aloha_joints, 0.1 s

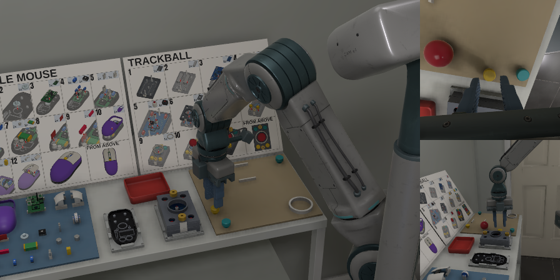R joints -32 29 -32 111 21 45 82, 522 50 871, -1 0 -100, -100 7 0, 30. Torso joints 452. Camera -543 784 1857, 70 -47 -54, -57 -82 -2
[-0.550, 0.514, -0.554, 1.943, 0.369, 0.791, 1.428, 0.27, 0.452]

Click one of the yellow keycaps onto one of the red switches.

[-0.543, 0.528, -0.547, 1.946, 0.379, 0.776, 1.422, 0.27, 0.452]
